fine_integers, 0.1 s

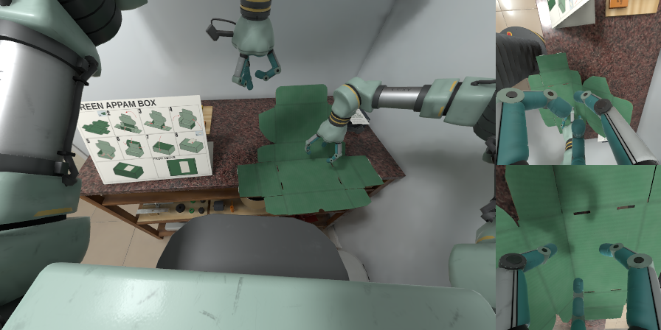R 542 -262 895, 0 0 -100, -88 47 0, 73, tips 0 -45 146, 38 22 147, -39 22 147. L 545 20 1153, 8 5 -100, 85 53 9, 9, tips 0 0 147, 17 -9 108, -16 -9 108. Base. Head 3 54. Camera 97 3 1390, 59 3 -81, 5 -100 0
54187,-26164,89498,-16152,26900,8,7316,0,-4481,14638,3835,2238,14683,-3864,2212,14655,54544,2034,115346,15038,27043,1301,928,0,3,14698,1673,-945,10800,-1618,-932,10811,0,0,0,540,9340

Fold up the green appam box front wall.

54286,-26209,89412,-16155,26906,21,7353,0,-4476,14642,3850,2255,14674,-3836,2238,14626,54656,2020,115268,15038,27055,1310,934,0,72,14713,1653,-906,10827,-1623,-937,10806,-529,-181,235,539,9336
